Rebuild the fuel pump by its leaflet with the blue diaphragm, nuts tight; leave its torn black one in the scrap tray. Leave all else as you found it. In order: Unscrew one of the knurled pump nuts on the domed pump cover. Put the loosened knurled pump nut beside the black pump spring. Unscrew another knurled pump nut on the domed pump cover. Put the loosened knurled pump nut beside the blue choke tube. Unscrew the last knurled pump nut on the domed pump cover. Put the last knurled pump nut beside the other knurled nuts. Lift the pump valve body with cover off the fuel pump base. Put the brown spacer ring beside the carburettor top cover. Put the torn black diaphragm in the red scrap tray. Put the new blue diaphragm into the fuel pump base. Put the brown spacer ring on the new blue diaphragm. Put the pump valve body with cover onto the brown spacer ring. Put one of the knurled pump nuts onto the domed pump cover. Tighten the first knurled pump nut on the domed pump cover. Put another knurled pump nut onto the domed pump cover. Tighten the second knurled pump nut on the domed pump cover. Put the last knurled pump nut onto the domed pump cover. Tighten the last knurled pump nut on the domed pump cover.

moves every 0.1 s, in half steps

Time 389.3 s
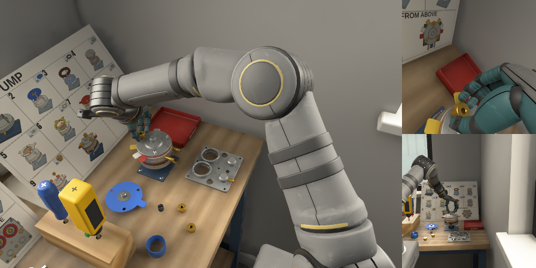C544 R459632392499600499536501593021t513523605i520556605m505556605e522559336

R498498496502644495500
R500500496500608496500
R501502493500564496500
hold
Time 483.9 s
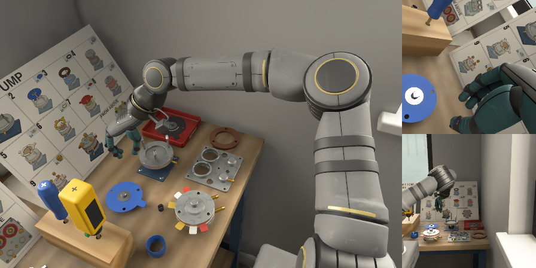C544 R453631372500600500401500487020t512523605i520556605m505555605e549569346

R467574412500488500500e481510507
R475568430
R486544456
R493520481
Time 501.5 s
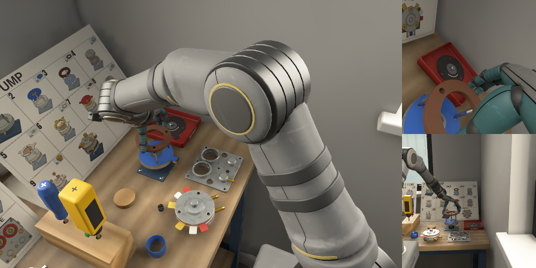C544 R467631389502600502534498594081t512487602i518583605m503583606e514549318

hold
hold
R499502503497500499500
R500506504495500498500
R500508504
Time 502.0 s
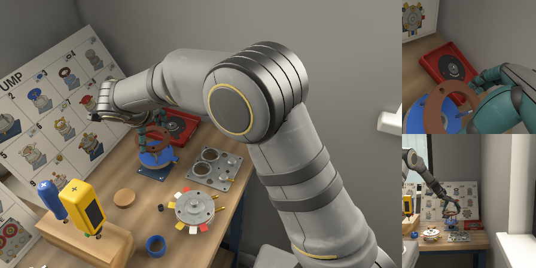C544 R467631389502600500534499594081t512487602i518583605m503583606e514549318

R499508503496500497500
R500508500
R500508500
Rt501510503m500498500
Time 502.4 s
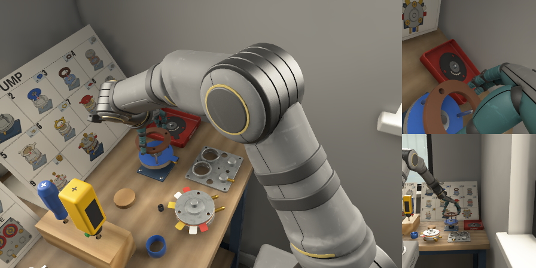C544 R467632389503600499534500594081t512487602i518583605m503583606e513550319

hold
hold
hold
R500516500
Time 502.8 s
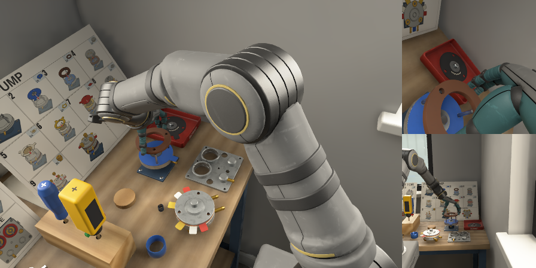C544 R467633389503600499534500594081t513487602i518583605m503583606e513550319

R500532500
R500544500500502500500e492516515
R500544500501502502500
R500538500
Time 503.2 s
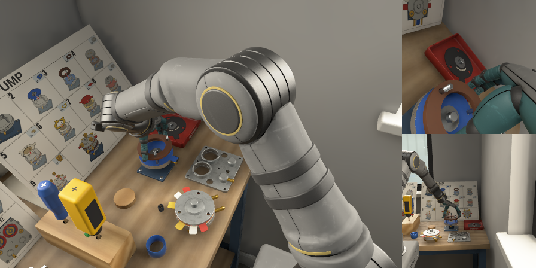C544 R467639389503600499534500594081t512487602i518583605m503583606e512552321

R500532500
R500520500
hold
hold
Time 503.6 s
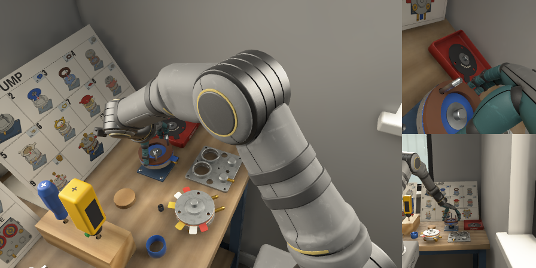C544 R467643389502600499535500594081t512487602i518583605m503583606e511553322

hold
R500500500t501507502i499494501
Rt500502501i500498500m500499500
Rt500499500i500501500m500501500
Rt500499499i500501500m500502500
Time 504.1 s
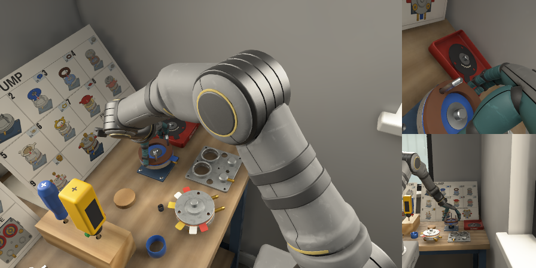C544 R467643389502600499535500594081t512486602i518584605m503584605e511553322

Rt500499499i500502500m500502500
Rt500498499i500502500m500503500
Rt500495497i500506498m500507498
Rt500493496i500512495m500512496
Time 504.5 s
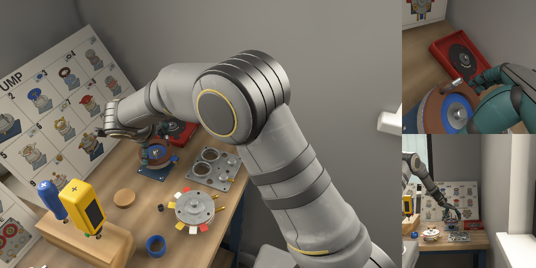C544 R467643389502600499535500594081t512482600i518589604m503589605e511553322

Rt499496497i500510495m500510496
Rt500498499m500506497
Rt500500501
hold
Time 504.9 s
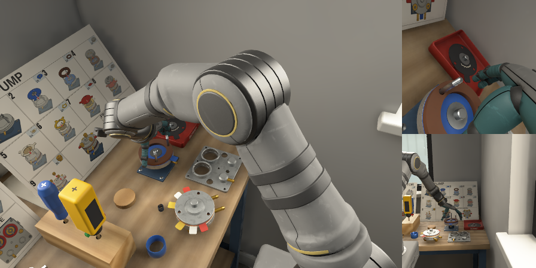C544 R467643389502600499535500594081t512480599i518597600m503597601e511553322

Rt501502500
hold
hold
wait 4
R500488500
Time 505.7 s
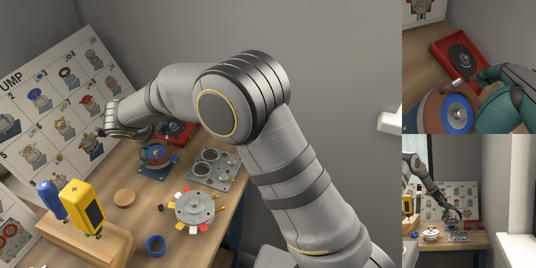C544 R467643389502600499535500594081t513482599i518597600m503598601e511553322

R500476500
R501462502
R499454503
R499446503
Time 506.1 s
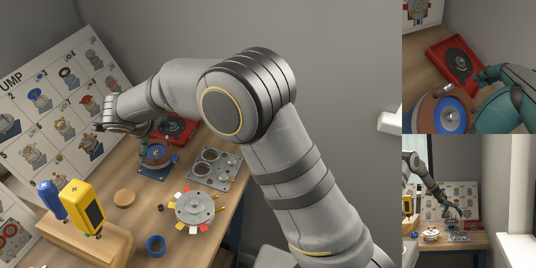C544 R467638389502600500535500594081t513482599i518597600m503598601e512552321

R500442500
R500456500
hold
hold
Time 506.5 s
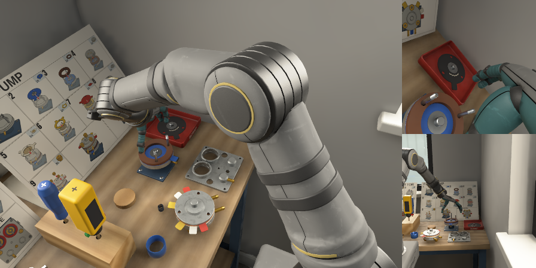C544 R467630389502600500535500594081t513482599i518597600m503598601e514549319

hold
R500498500
hold
R515498486502494510500t498494497i500506496m500506496
R546500458507482530500t497489492i500512491m500512491
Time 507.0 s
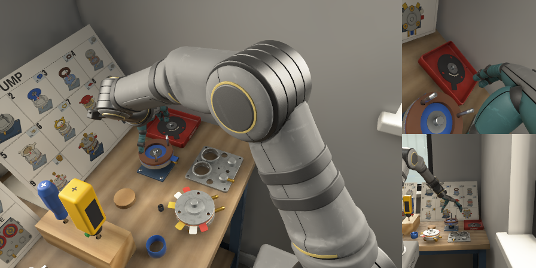C544 R468630388500600500533500594081t512479598i518600598m503601599e515549319

R574502432510470548500t500489491i500512491m500512491
R589504418506462559500
R583508418502462559500t501496496
R568512430494464552500
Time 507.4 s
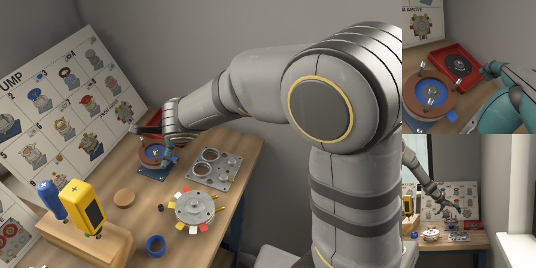C544 R480631376469595502513502599081t512469589i518610590m503611591e530538304

R556512440491466546500
R551512454491466546500
R550516461491464551500
R553520462488460559500
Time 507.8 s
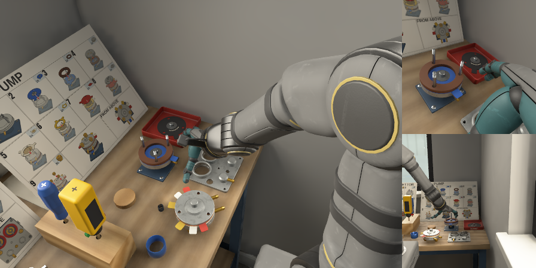C544 R488632368446584490492507599081t512468589i518610590m503611591e537536297

R554522461486460564500
R556520455484462568500
R555520447484466569500
R552524446486470569500
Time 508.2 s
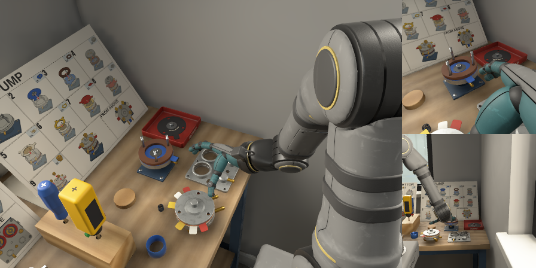C544 R496635360424558470469508595081t512468589i518610590m503611591e538539310

R546530452487476566500
R536538463489482556500
R524548475492486544500
R511560481496490529500
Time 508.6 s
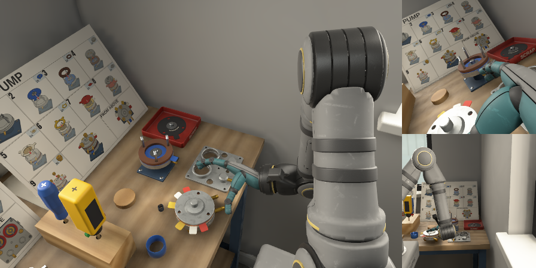C544 R501640353414532459457501590081t512468589i518610590m503611591e540551331

R501568488
R497564493
R496544497
hold
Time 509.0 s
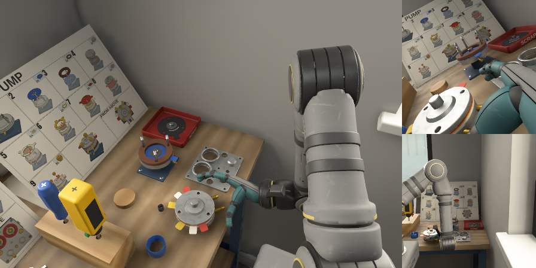C544 R501649352414528458456500590081t512468589i518610590m503611591e541562342

hold
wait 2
Rt496502502i503501501m500495506
Rt488512508i505509492m500493509
Rt489513509i504510492m500493509
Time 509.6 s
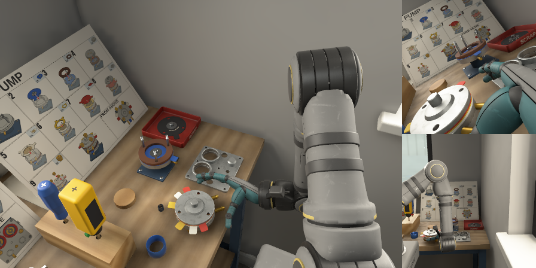C544 R501650352414528458456500590081t508472592i520613589m503608596e541563342

Rt493512507m500491508
hold
hold
hold
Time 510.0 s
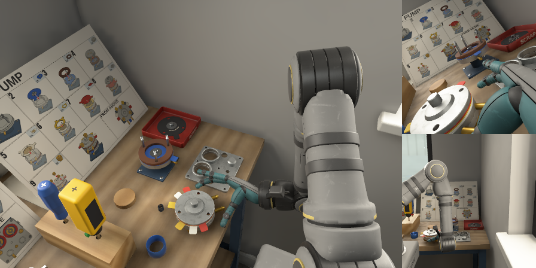C544 R501650352414528458456500590081t501483599i522620582m503599604e541563342

hold
Ri500500499
hold
hold
Ri500502497
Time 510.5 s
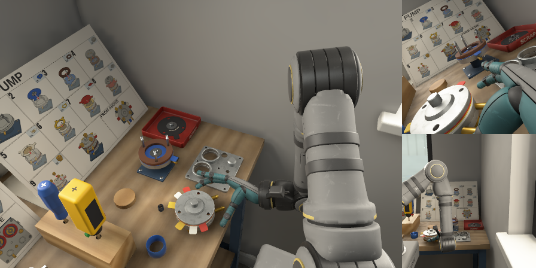C544 R501650352414528458456500590081t501484599i522619584m503599604e541563342

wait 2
R489500496
R480502492498500501500
R473502486
R472502487
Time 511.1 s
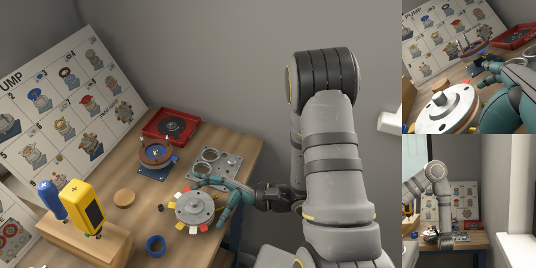C544 R498650351414527457456500590081t501484599i522619584m503599604e540563342

R472502487
R472502487
R477502489
R480500492e484500499
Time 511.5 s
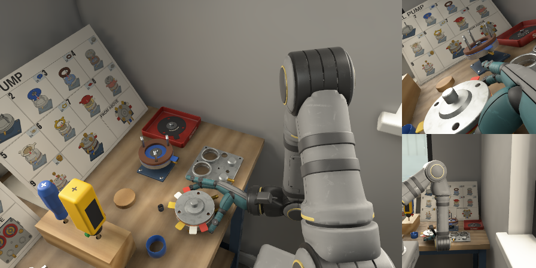C544 R494650349414527457456500590081t501484599i522619584m503599604e539563342

R487500495
hold
hold
hold
Rt499500500m500493501
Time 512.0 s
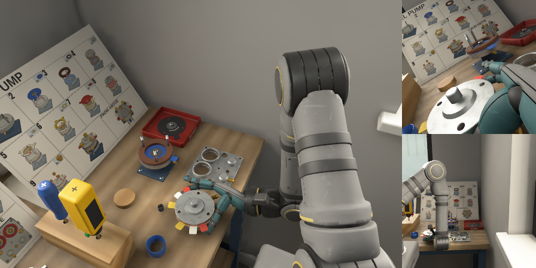C544 R493650348414527457456500590081t501484599i522619583m503598604e537563342

Rt500508503m500483502
Rt503516505m500484502
Rt501519504m500488500
Rt498517502m500485499
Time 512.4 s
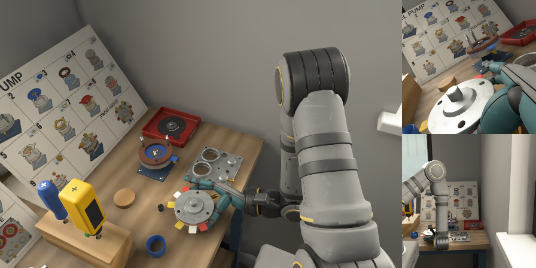C544 R493650348414527457456500590081t502492601i522619583m503589605e537563342

Rt497513501m500482499
Rt498510501m500481500
hold
Rm500483500
Rt500512502m500484500
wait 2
R500496500
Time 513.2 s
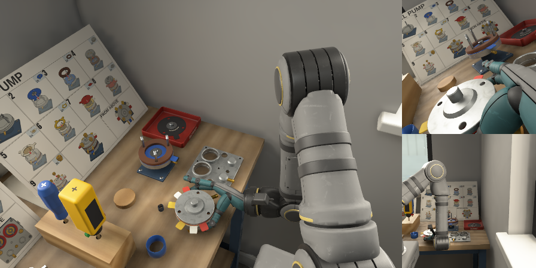C544 R493650348414527457456500590081t501492600i522619583m503587605e537563342

R500494500
R500490500
R500486500
R500484500
